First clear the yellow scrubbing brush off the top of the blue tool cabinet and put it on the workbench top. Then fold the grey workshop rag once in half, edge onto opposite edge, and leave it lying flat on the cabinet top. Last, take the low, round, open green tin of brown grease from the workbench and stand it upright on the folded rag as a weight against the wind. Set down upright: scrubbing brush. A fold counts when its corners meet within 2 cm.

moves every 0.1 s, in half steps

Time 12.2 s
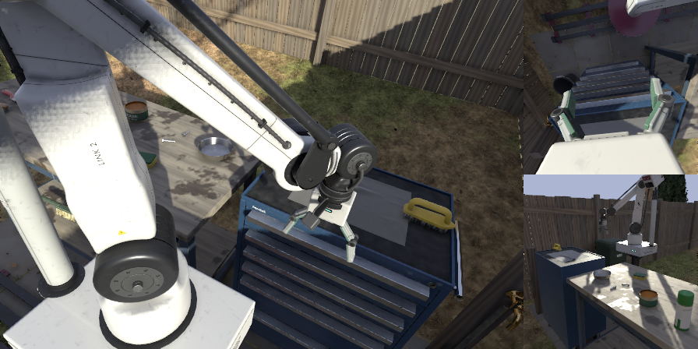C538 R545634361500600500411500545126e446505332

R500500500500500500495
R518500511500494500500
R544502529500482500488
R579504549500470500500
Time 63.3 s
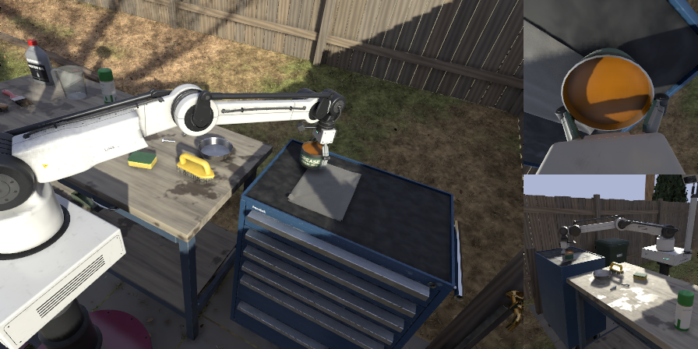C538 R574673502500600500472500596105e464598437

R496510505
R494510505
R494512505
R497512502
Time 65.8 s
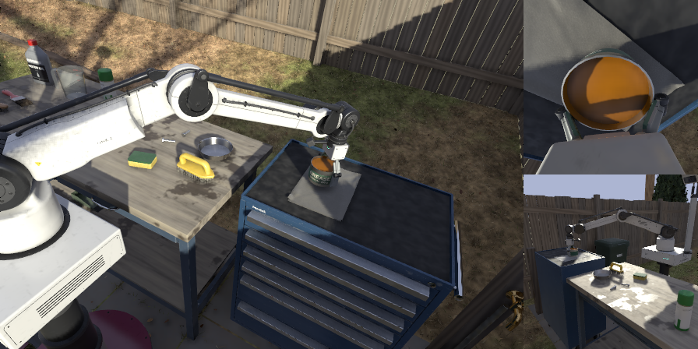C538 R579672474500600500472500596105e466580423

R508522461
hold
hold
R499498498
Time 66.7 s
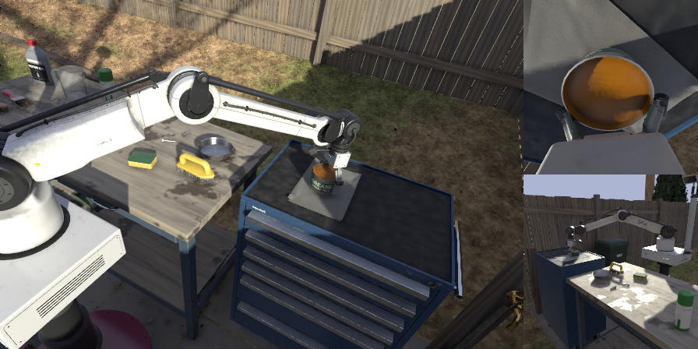C538 R580676469500600500472500596105e467580421

R499510498
R499512498
R500512500
R500496500
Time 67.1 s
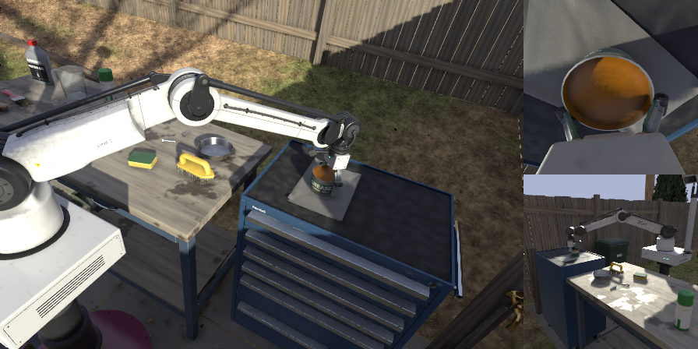C538 R580677469499600500472500596105e468582421

hold
R500496500
hold
hold
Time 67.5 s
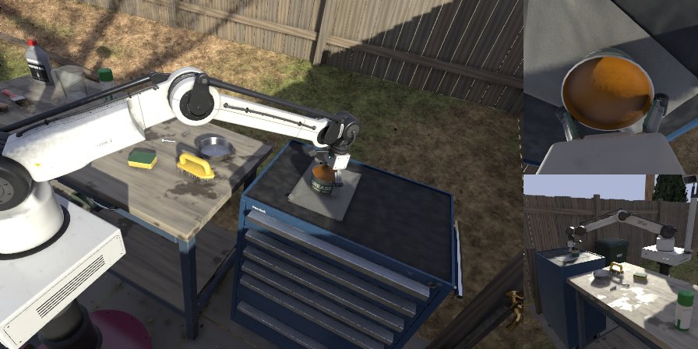C538 R580677469500600500472500596105e467581421

hold
R500498500
hold
R500500500
hold
hold
R500502500502500499512
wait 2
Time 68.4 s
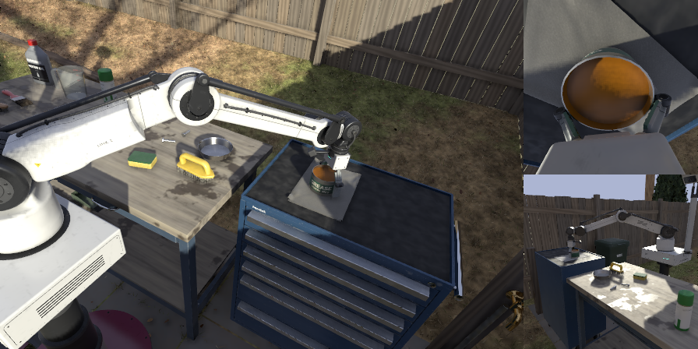C538 R580677469500600500472500596121e467581421

R500500500500500500500
R500482500
R500448500
R500410500
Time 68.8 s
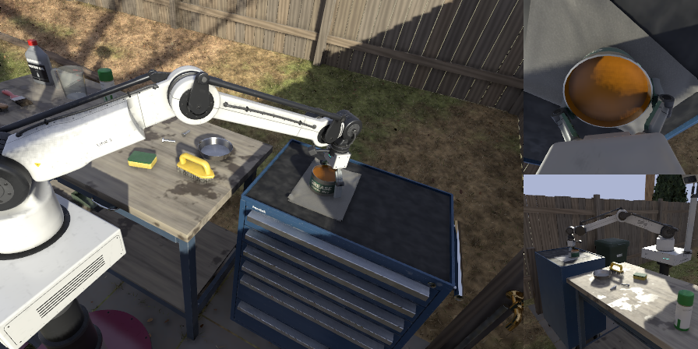C538 R580675469500600500472500596126e467580421

R499378498
R492368486
R481374464
R471398444
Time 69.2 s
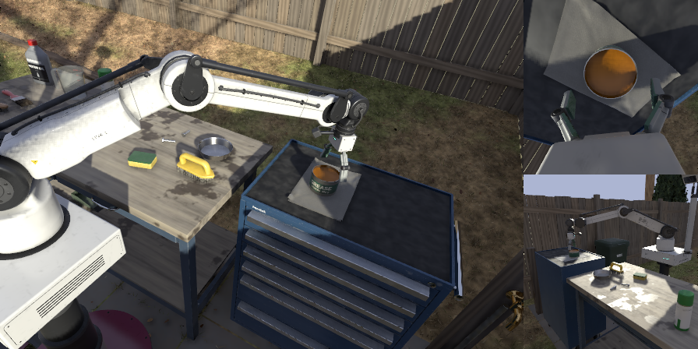C538 R579656467500600500472500596125e464570419

R466428435
R472458443
hold
R491492484
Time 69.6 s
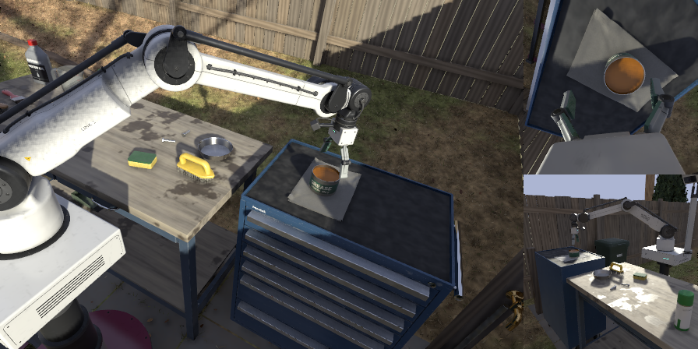C538 R575646458500600500472500596126e458557414

hold
hold
hold
hold
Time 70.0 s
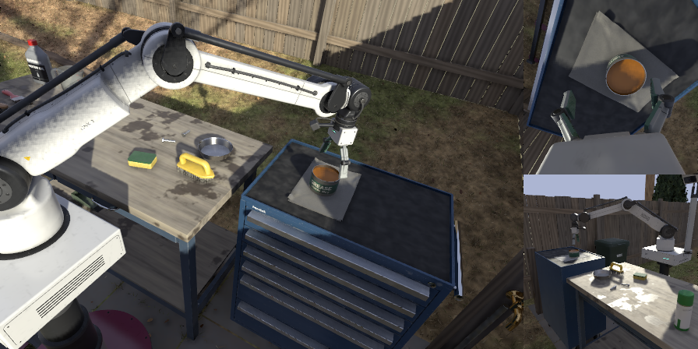C538 R574646458500600500472500596125e458557413

hold
hold
hold
hold
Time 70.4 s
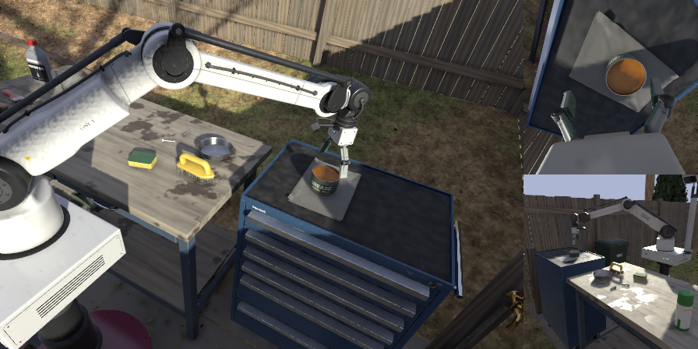C538 R574646458500600500472500596126e458557413

hold
hold
hold
hold
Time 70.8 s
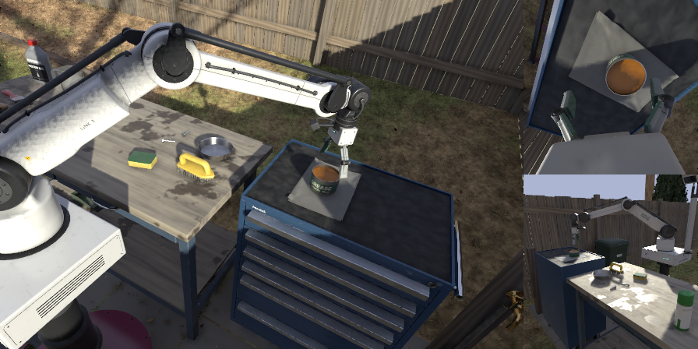C538 R574646458500600500472500596126e458557413

done
